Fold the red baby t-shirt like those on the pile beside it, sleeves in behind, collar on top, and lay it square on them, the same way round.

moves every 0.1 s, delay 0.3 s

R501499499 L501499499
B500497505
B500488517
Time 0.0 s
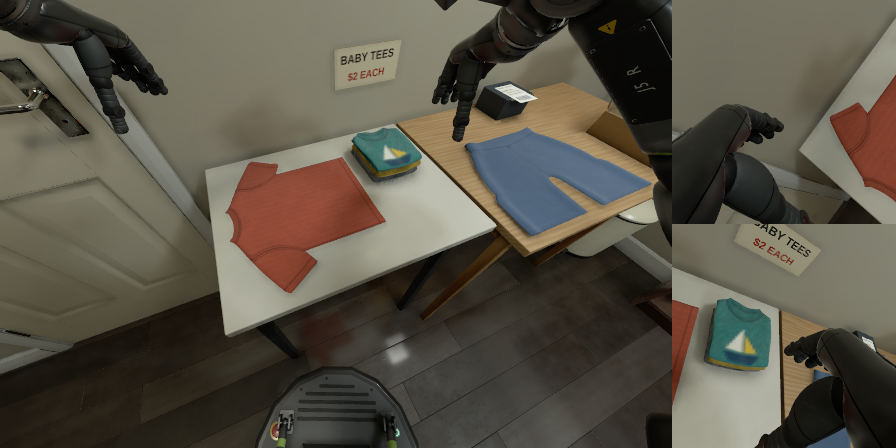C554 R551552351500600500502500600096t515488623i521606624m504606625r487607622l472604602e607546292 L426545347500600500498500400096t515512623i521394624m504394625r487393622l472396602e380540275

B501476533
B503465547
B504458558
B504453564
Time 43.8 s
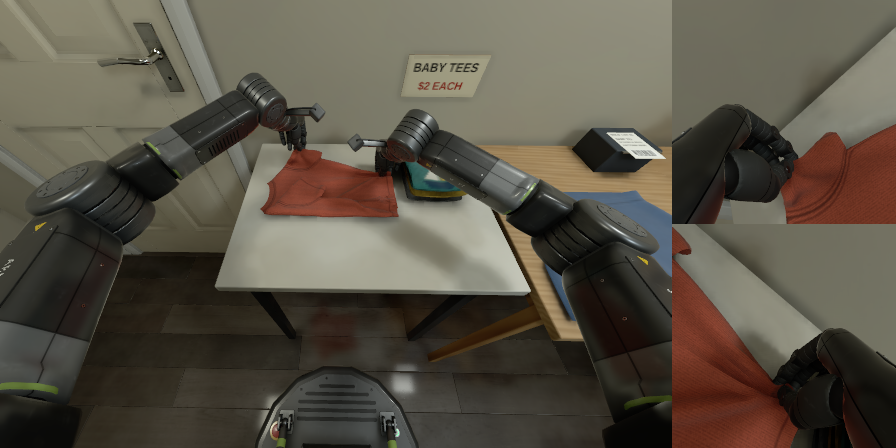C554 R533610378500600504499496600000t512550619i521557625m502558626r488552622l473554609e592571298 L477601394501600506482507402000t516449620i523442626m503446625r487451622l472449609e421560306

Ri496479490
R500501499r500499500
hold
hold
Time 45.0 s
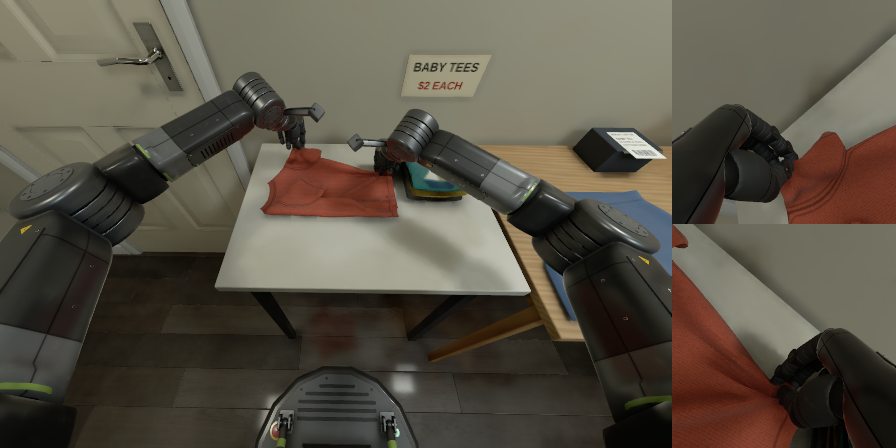C554 R533609378500600505499495600000t512550620i523556625m503558626r487550622l472552609e593571298 L477598391502599510484510402000t516449620i523442626m503446625r487451622l472449609e417560304

R500494498502500500500 L500496483504499499500
R500495498502500500500 L501498481504499500500
R500496497503499500500 L500500480505498500500e488502493
R500497496504499500500 L501502479505498499500
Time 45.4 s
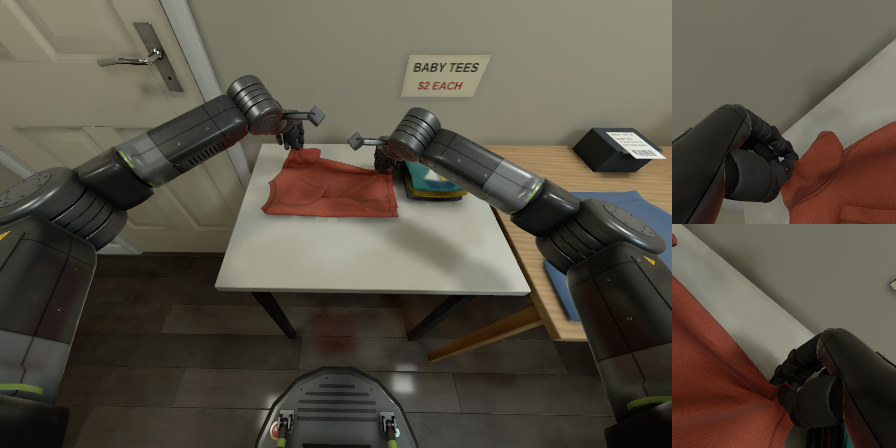C554 R533607378500600508499492600000t512550620i523556625m503558626r487550622l472552609e594570297 L477594385503599516486516402000t516449620i523442627m503446625r487451622l472449609e412560302

R501497495504499500500 L501503478505499499500
R501497494504499500500 L500504478505499500500
R501497493504499500500 L501504480506499500500
R500498493504499501500 L501505481505499499500
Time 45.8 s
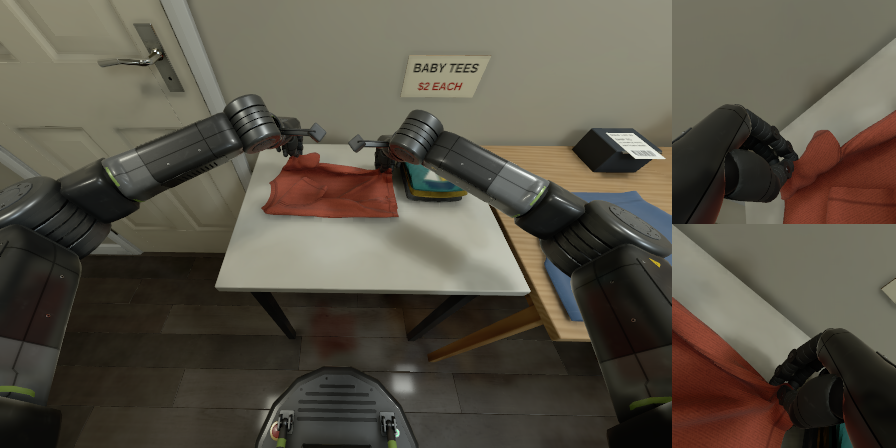C554 R533606377500599513498487599000t512550620i523556625m503558626r487550622l472552609e595571296 L477595378503597523488523403000t516449620i523442627m503446625r487452622l472449609e406561299

R500499494504500501500 L500506482504499499500
R501499494503500500500 L500507483504499500500
R500500494503500500500 L501508485504499500500
R500500495503500500500 L500508486504499500500e495506495
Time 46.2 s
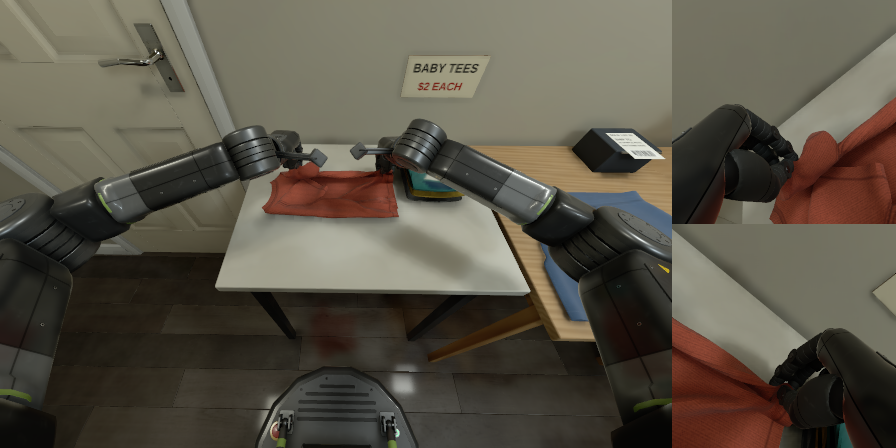C554 R534605375499598518497482598000t512550620i523556625m503558626r487550622l472552609e598572294 L477597370503595531490531406000t516449620i523442627m503446625r487452622l472449609e402565296

R500501495503500500500 L500508488503500500500
R501500496502500500500l500499500 L500508490503500500500
R501501496502500500500 L500507491
R500501496 L500505492502499499500
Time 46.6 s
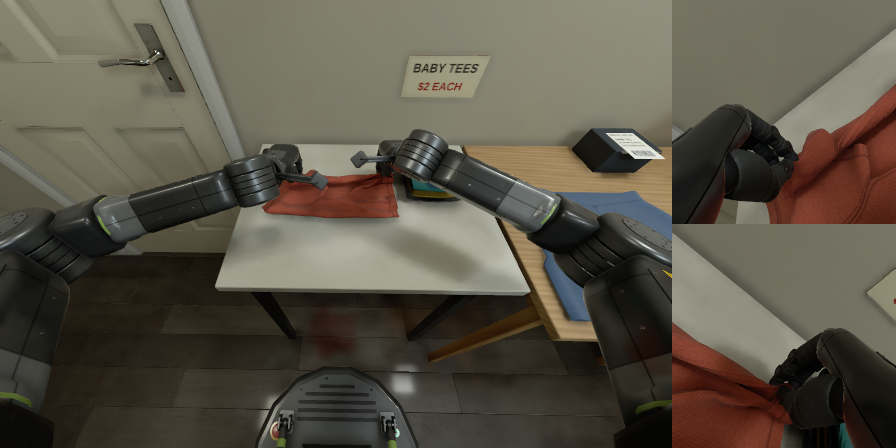C554 R534605373499597523497477597000t512550620i523556625m503558626r487550622l472552609e600573293 L477600364503593537491537407000t516449620i523442627m503446625r487452622l472449609e399569293

R500500497 L500503495
L500500498501500500500
hold
hold
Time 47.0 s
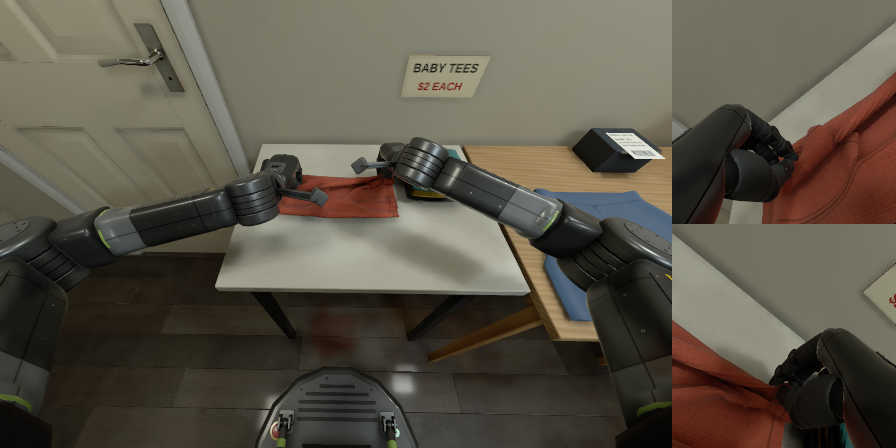C554 R534606372499597526497474597000t512550620i523556625m503558626r487550622l472552609e601574292 L477603360504592540492540409000t516449620i523442627m503446625r487452622l472449609e398571291

L500499499
hold
R500498500499500500500t507523487i496481491m502486494r500501500l500501500 L500499499498500500500t503477486i497524489m502509495r500499500
R500498500496500500500t505510496i497489495m501492496r500504500l500504500 L500498500494500501500t501491496i497515494m502505498r500496500l500497500
R500497500493500500500t502491503i497500499m500499498r500508500l500507500 L501497501491500501500t500510503i499503498m501497500r500490500l501494500
R500497500492500500500t501484505i494506501m500501499r500508500l500509500 L501497502490500501500t499517505i500499499m501495501r500489500l500491500
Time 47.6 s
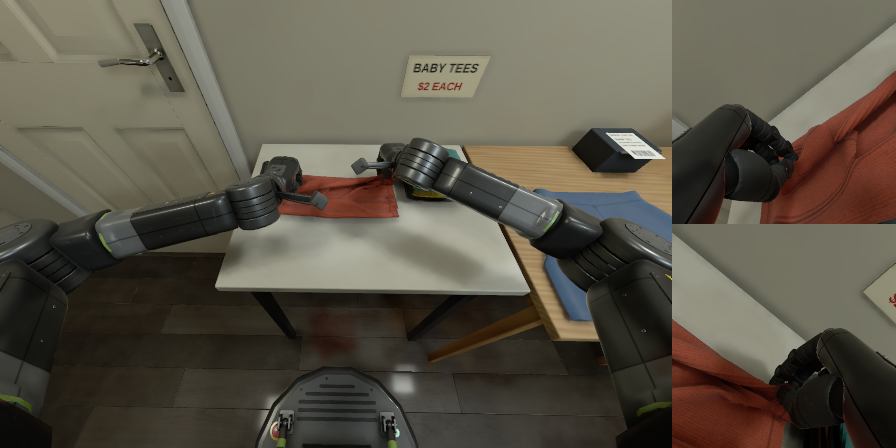C554 R534606372499597526497474597000t512550620i523556625m503558626r487550622l472551609e601574292 L477604360504591541492541409000t516449620i523442627m503446625r487452622l472449609e398572291

R500497501492500500500t504481505i496505500m501501498r500507500 L501498501490500501500t499520505i499499499m501495500
R500497501492500499500t503482503i497507500m500504499r500506500l500507500 L500498501490500501500t500519503i499496499m501494500r500494500l500493500
R500497500492500499500t501492501i499505500m500504500r500505500l500505500 L500498501490500500500t500508501i500496500m500496500l500494500
R500497500492500500500i500504500m500504500r500505500l500505500 L500498501490500500500t500503500i500495500m500496500r500496500l500494500e506490507
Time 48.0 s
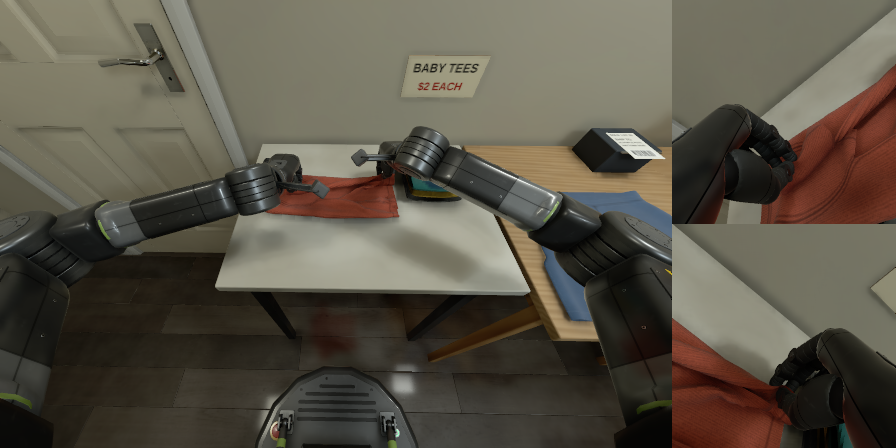C554 R534606372499599517497483598000t513543622i522557625m504559625r487557622l472558609e600572294 L477604360503595530492530405000t515456622i521442626m504443625r487443622l473443609e400569293

R500499500492500500500t499499499i501504500m500504500r500505500l500505500 L500498501490500501500t500500499i500496500m500497500r500496500l500495500
R500499500492500500500m500503500 L500499502489500501500t500501499i500496500m500497500r500496500l500496500
R500498501492500499500t500498499i501503500m500504500r500503500l500504500 L500499503488500501500t500503500i500496500m500496500r500496500l500496500
R500499501491500499500t500498500 L501500504488500501500
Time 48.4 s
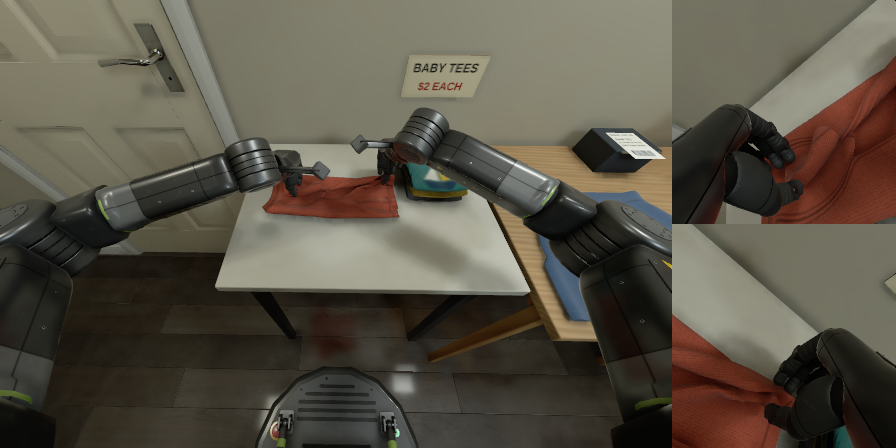C554 R534605372500600505497495600020t516528625i520563625m504563625r487563622l472565609e597569296 L477603360502599515491515402019t515471625i521438625m504437625r487437622l472435609e402566296

R500500501491500500500t500497500i500503500m500503500r500503500l500503500 L501501505488500501500t500503500i500497500m500497500r500497500l500497500
R500500502491500500500r500502500 L501502506488500501500
R500500502491500500500t500497500i500503500m500503500r500503500l500502500 L500502507489500501500t500503500i500497500m500497500r500497500l500497500
R500500501491500499500 L500502507488500501500i500498500
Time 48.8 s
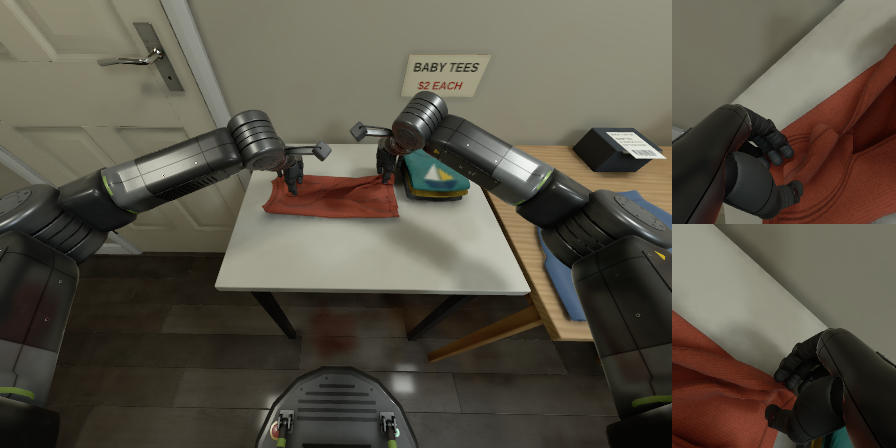C554 R534605372501600492497508600025t515527624i521567625m504567625r487567622l472570609e593567299 L477604361500600498491498400025t515473624i521433625m504433625r487432622l472430609e406563299

R500500499494500500500 L501502502491500501500
R500501494497500500500 L501501495496500501500
R500501490 L500501489
R500500489 L500500487
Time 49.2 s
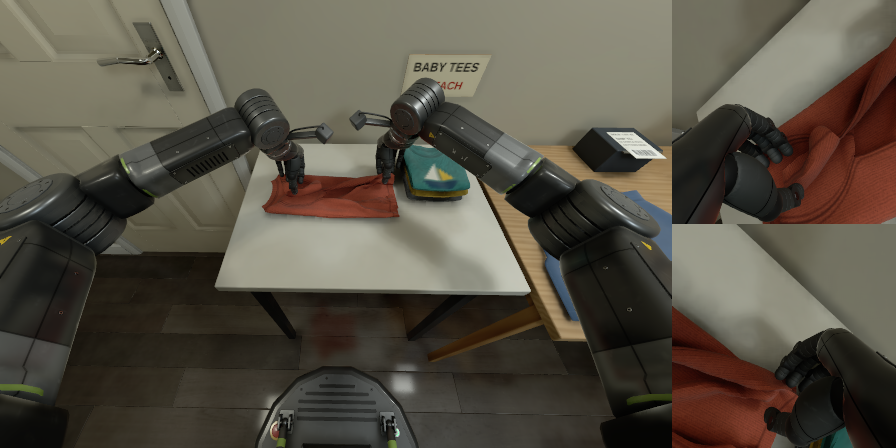C554 R534606372501598478497522598031t515524624i521570625m504570625r487571622l472572609e588565301 L478605363499598479491479403031t515476624i521430625m504430625r487429622l472427609e412561302

R500500490 L500500487
R500500490 L501499488
R500499489 L501499488
R500499489 L501499487
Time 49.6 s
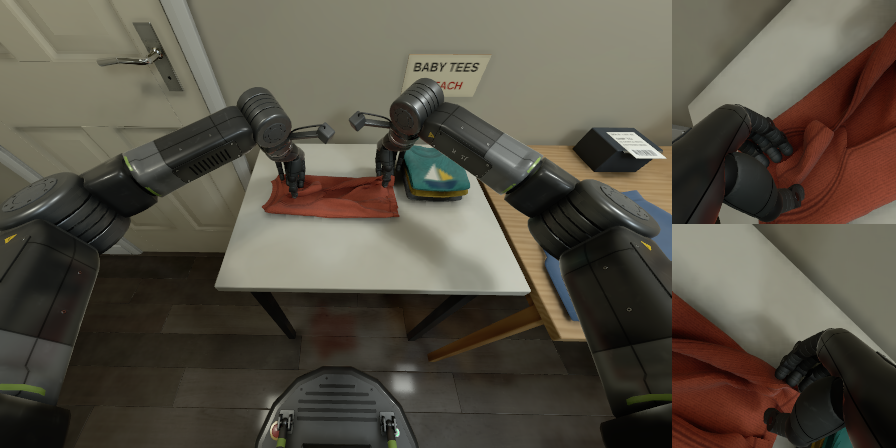C554 R534606369501597476497524597032t515524624i521570625m504571625r487571622l472572609e589565301 L478606360498597476492476403032t515477625i521430625m504429625r487429622l472427609e412562302

R500499489 L500499487e495498498
R500499489 L500499487
R500499489 L500498488
R500499489 L500499488
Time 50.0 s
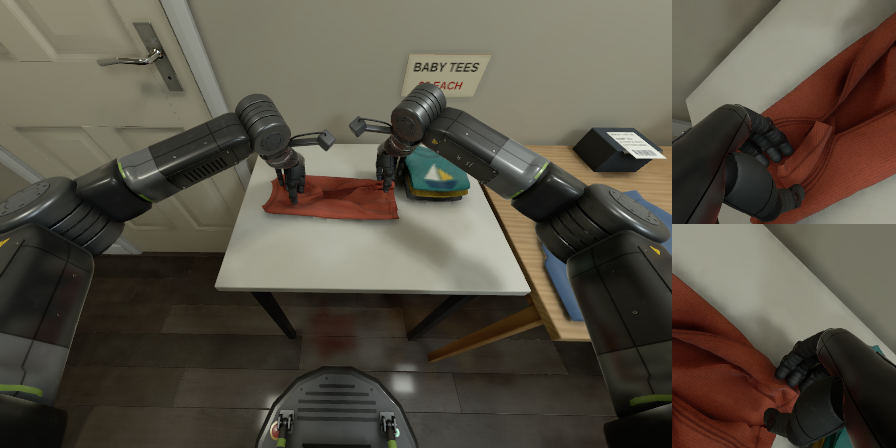C554 R534606365501597476497524597032t515524624i521570625m504571625r487571622l472572609e592566299 L478606355498597476492476403032t515477625i521430625m504429625r487429622l472427609e410563301

R500499489 L500499489
R500499489 L501499489
R500499490 L500498490
R500499491 L499499490
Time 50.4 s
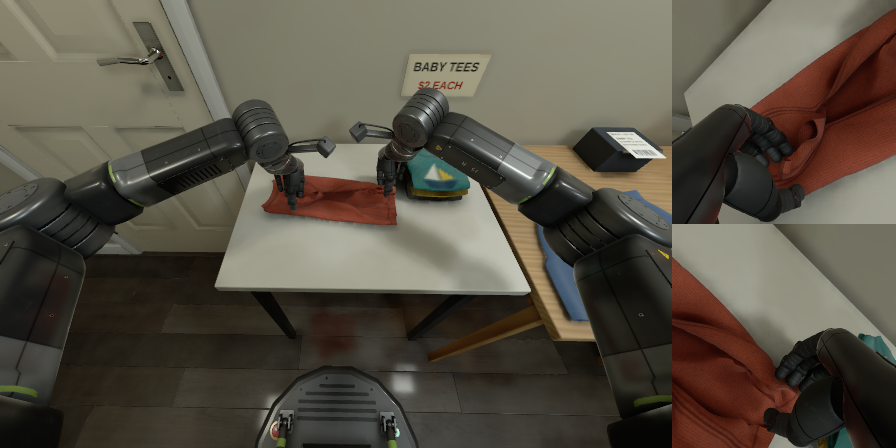C554 R534606361501597476497524597032t515524624i521570625m504571625r487571622l472572609e594566298 L478606350498597476492476403032t515477625i521430625m504429625r487429622l472427609e407562300

R500498491 L499498491
R500496491502499500500e503504497 L499497492501501500500
R500493492503498500500 L499493493503502500500
R500489493503497500500 L499490493503502499500
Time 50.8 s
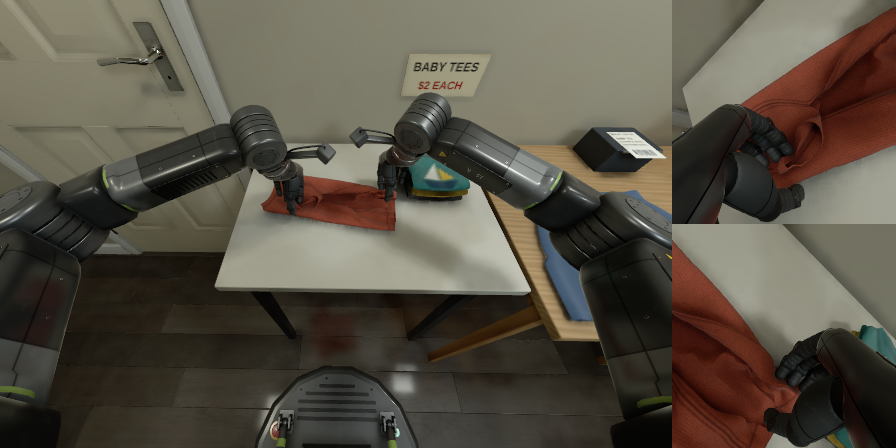C554 R534607357501597476497524597032t515524624i521570625m504571625r487571622l472572609e596567297 L478606346498597476492476403032t515477625i521430625m504429625r487429622l472427609e406562299

R500485493503497500500 L499486493503501499500
R499483493503497500500 L498484494503501500500
R499486495502498500500 L499487496503501500500
R500492497 L500493498
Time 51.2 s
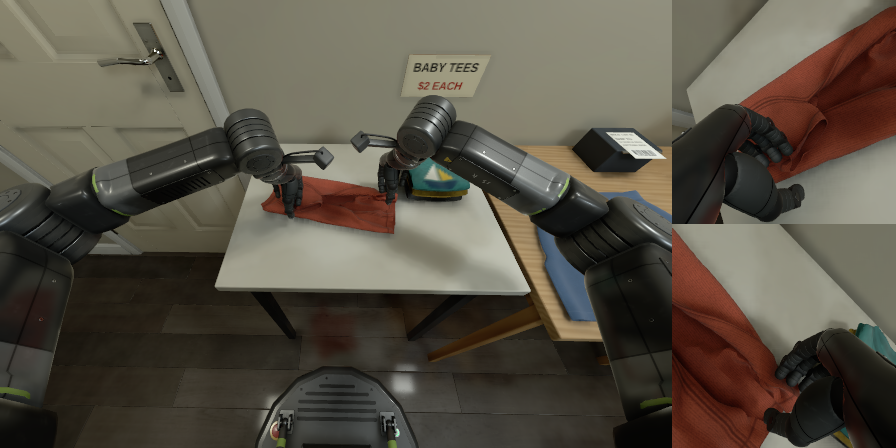C554 R534604354501598479494521598032t515524624i521570625m504571625r487571622l472572609e598567296 L477604343498598479489479403032t515477625i521430625m504429625r487429622l472427609e404562297

L500498499
hold
hold
hold
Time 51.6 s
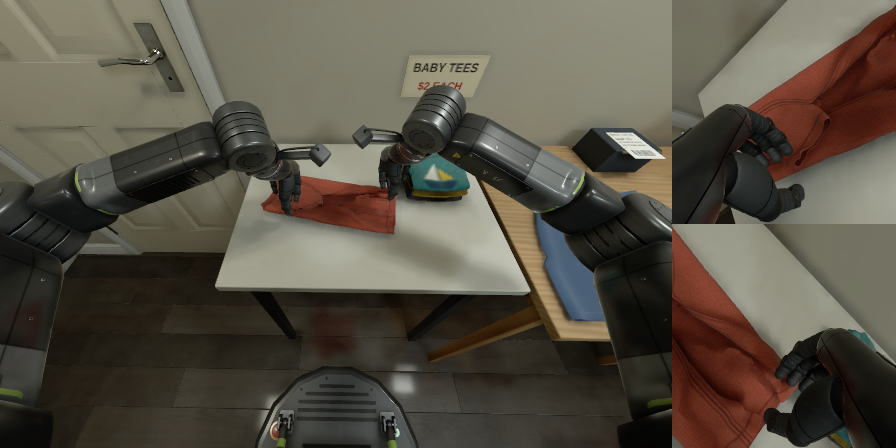C554 R533599352502598482491518598032t515524624i521570625m504571625r487571622l472572609e600565295 L477599342498599483488483402032t515477625i521430625m504429625r487429622l472427609e402560297

R501495494501499501500l500501500 L500497499500503500500
R502492489502499501500t500499500i500501500r500501500 L501496499501505500500
R503489486503499500500 L503495499501507500500
R503488484503498500500m500501500l500501500 L504495499501508499500
R505486482503497500500t500499500 L504494500501508499500
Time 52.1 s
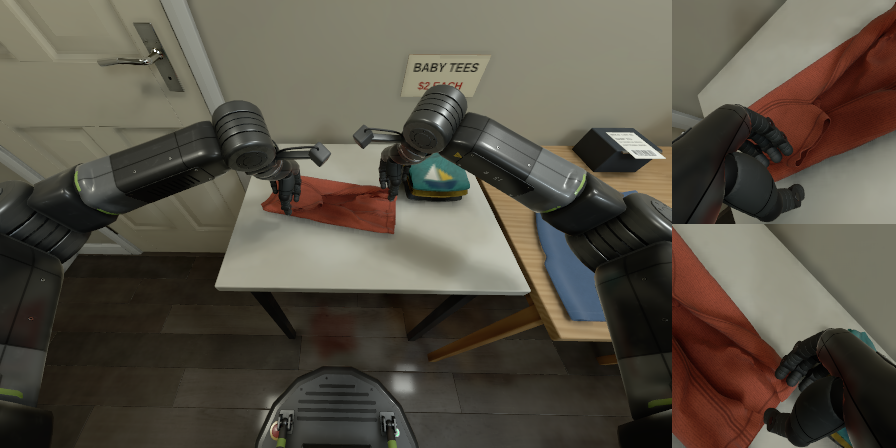C554 R534599351502598483491517598032t515524624i521570625m504571625r487571622l472572609e601565295 L477599342498598483487482402032t515477625i521430625m504429625r487429622l472427609e402560297

R506486481503497500500t500498500i500501500r500501500l500502500 L504494500501509499500t500501500
R509485481503497501500m500501500 L505494499501510499500
R511485481503497501500i500502500m500501500r500502500 L506494499502511500500i500499500m500499500r500499500l500499500
R513484481503496500500r500501500 L507494500502512500500e501496501
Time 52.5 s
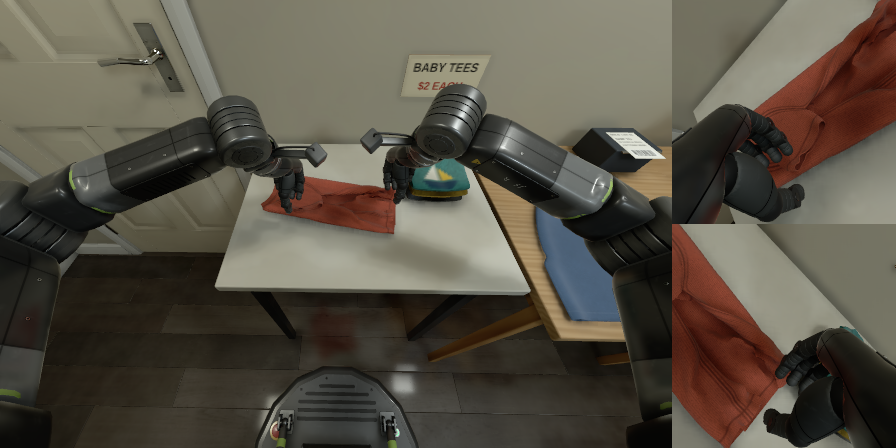C554 R535594345502599487488513598034t515523624i521571625m504571625r487572622l472573609e605564292 L478597342497599484476484404032t515477625i521430625m504429625r487429622l472427609e401560297

R515484481502496500500t500498500m500502500r500502500l501502500 L508494500502512499500e501496501
R518484481501495501500r500501500 L509494500501512499500
R520485480501495501500i500501500r500502500 L509494500501513499500t500501500
R522485480502495500500r500501500l500501500 L510495500502514499500
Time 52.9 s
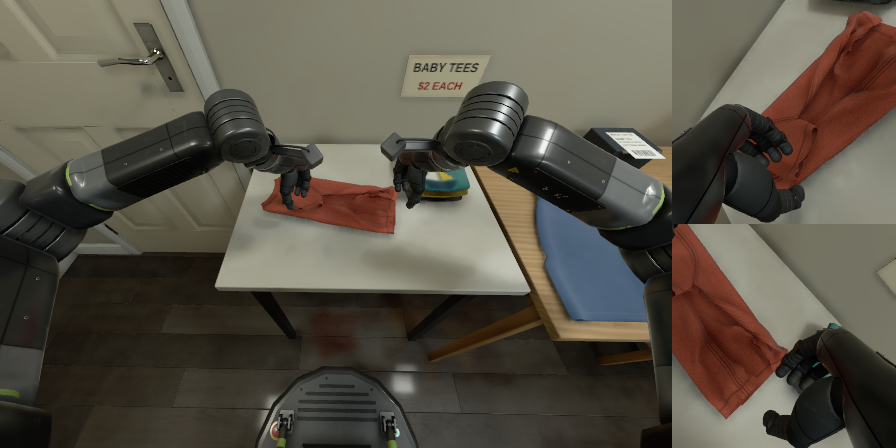C554 R540588338502600492483508598037t515521624i521573625m504572625r487574622l472575609e612562287 L481595343495599487461486409034t515477624i521429625m504429625r487428622l472426609e402559297

R523485480502495500500t500498500i500502500m500501500r500501500l500501500 L511496500502514499500i500499500m500499500r500499500l500499500
R523485480502495501500r500501500 L511496500502514499500
R525486480501495501500i500502500m500502500l500502500 L512497500502515498500
R526487482501495500500r500501500 L513498500501515498500
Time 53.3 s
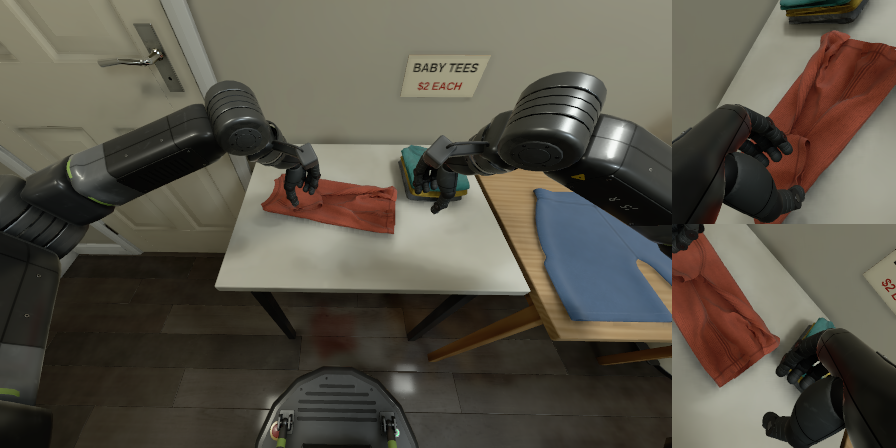C554 R548582330501600495476505597040t515520624i521574625m504574625r487575622l473577609e621559278 L485593343494599490444489418034t515478624i521429625m504428625r487428622l472426609e403558298

R525488484502495500500t501498500m500502500r500502500l500502500 L514499500501515498500t500501500i500499500l500499500
R525488485502495501500i500501500 L516499501501516498500
R525489486501495501500i500502500m500502500r500502500l500501500 L517500501501516498500m500499500r500499500
R524490488500495500500m500501500l500501500 L519499501501516498500
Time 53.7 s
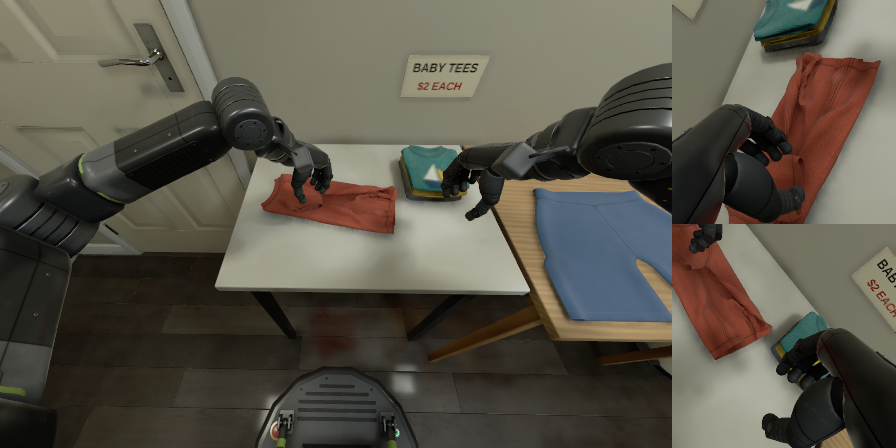C554 R559576322501600498469502595043t514518624i521576625m504576625r487576622l473579609e630556264 L490592344494600494427491432036t515478624i521428625m504428625r487427622l472425609e405560299

R522491489500495500500t500499500m500501500r500501500l500502500 L520499502501516498500t501501500
R521492490500495500500l500501500 L521500502501516498500
R521492491500495500500t500498500i500501500m500501500r500501500l500501500 L522500501501516498500i500499500r500499500l500499500
R519493492500495500500 L521500501501516498500t500501500e521500508
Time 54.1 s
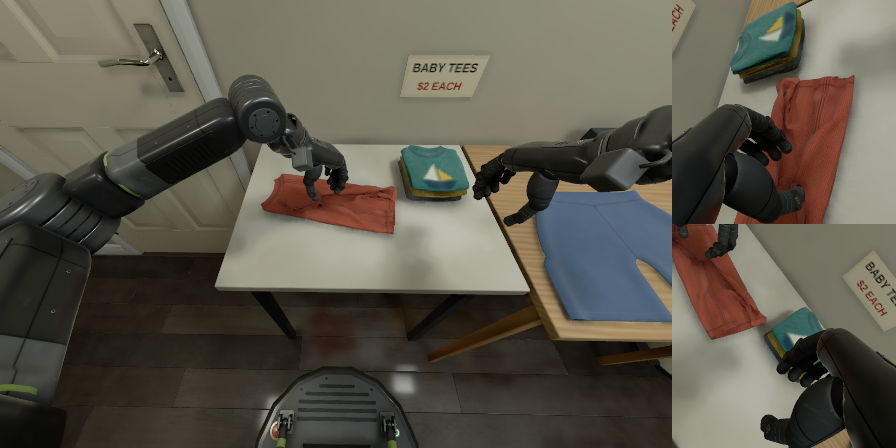C554 R569572316500600500462500592046t515516624i521578625m504578625r487578622l473580609e636553249 L498593345495600496413494451037t514479624i521427625m504427625r487426622l472425609e410561302

R517494493500496500500m500501500r500501500l500501500 L521500502501516498500m500499500
R514495494500497500500 L520500502501515498500
R512496495500498500500 L519500501501514498500t500501500
R506497497 L517500502501513498500
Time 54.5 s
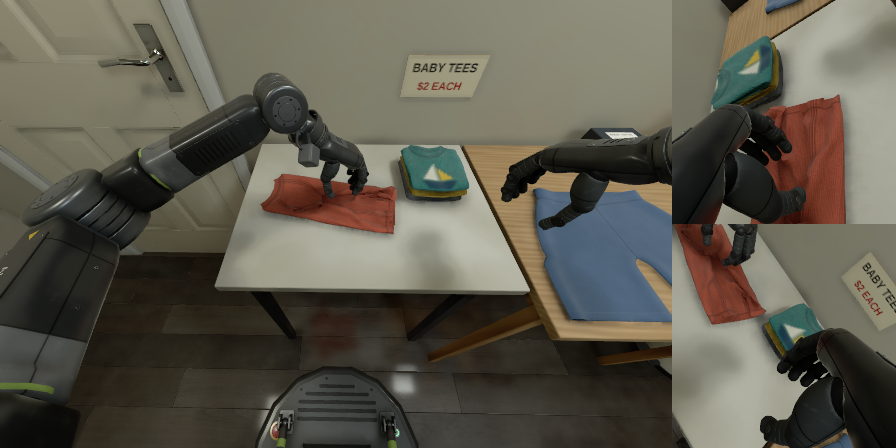C554 R578569313500600500455500589049t515515624i521579625m504579625r487579622l473581609e639550238 L507593346497600498404497474038t515480624i521426625m504427626r487426622l472424609e419562305

R501498499500499499500 L516501502501512498500
L515502502500510499500
R499499499500500500500 L513503502500508499500i500499500r500499500l500499500
L512504501500507499500
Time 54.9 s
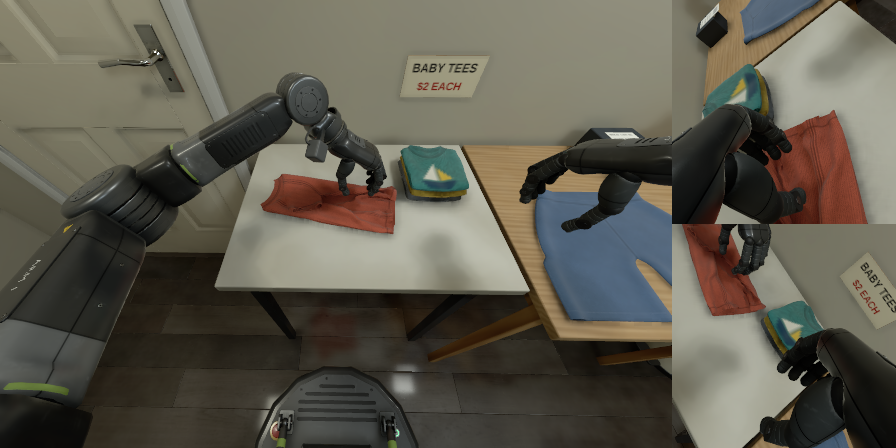C554 R584568311500600500452499588049t515515624i521579625m504579625r487579622l473582609e639548232 L516594347500600500400500495040t515481624i521426625m504426626r487425622l472424609e428563308

L512505501500507499500
L511506501500506499500
L510506501500506499500t500501500m500499500
L509506501500506499500
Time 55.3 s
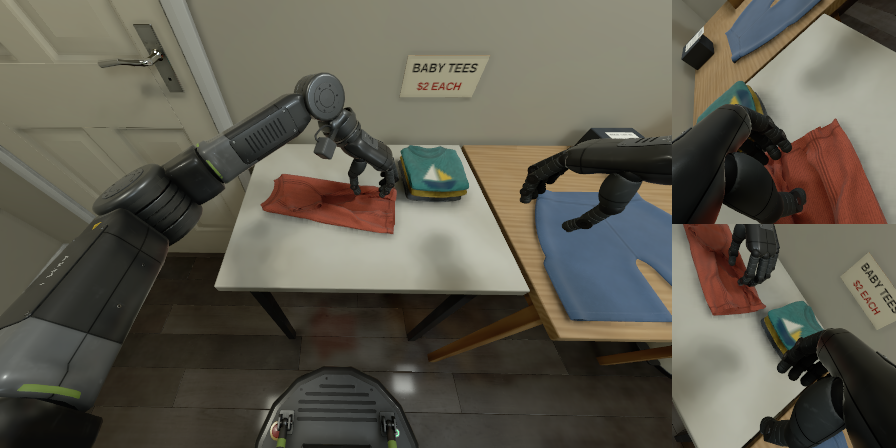C554 R584568311500600500452500588049t515515624i521579625m504579625r487579622l473582609e639548232 L522595348501600499400501508040t515481624i521425625m504426626r487425622l472423609e437564309

L508504501501505499500
L507504500501504499500
L506503500500503499500
hold
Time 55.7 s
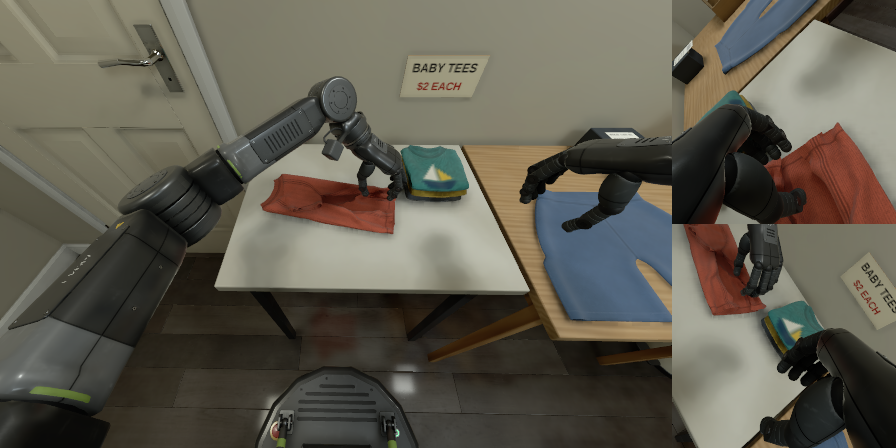C554 R584568311500600500452500588049t515515624i521579625m504579625r487579622l473582609e639548232 L527598349502600499402502518041t515481624i521425625m504425626r487424622l472423609e444565310

hold
L499499499
hold
hold
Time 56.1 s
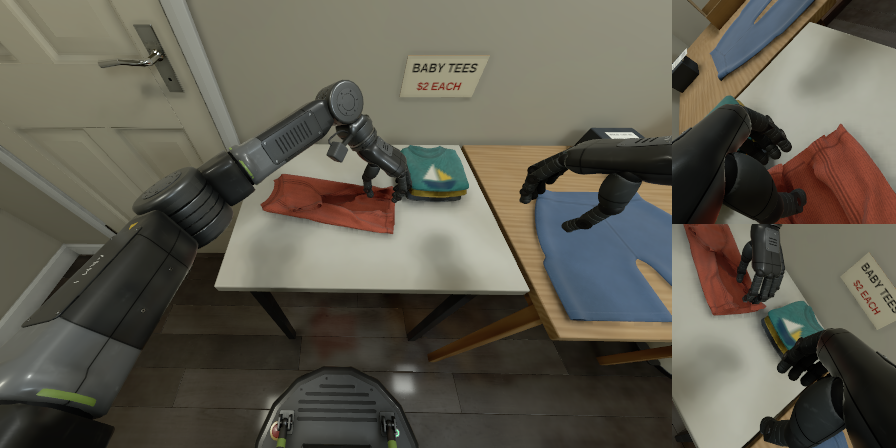C554 R584568311500600500452500588049t515515624i521579625m504579625r487579622l473582609e639548232 L530600349503600499403504522042t515481624i521425625m504425626r487424622l472423609e447565309

hold
L499499500
R498499499
hold
L498498499
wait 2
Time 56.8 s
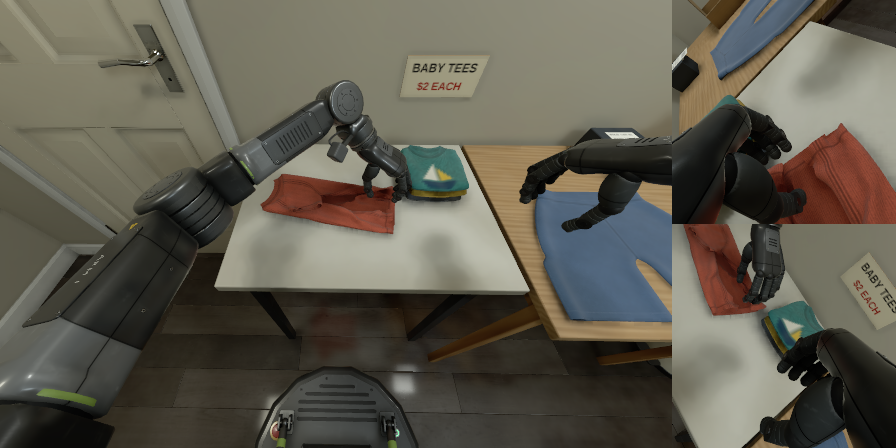C554 R583568311500600500452500588049t515515624i521579625m504579625r487579622l473582609e639548232 L530600350503600499402503522042t515481624i521425625m504425626r487424622l472423609e447565309

L500501499
L500505499
L499508499
L499508499
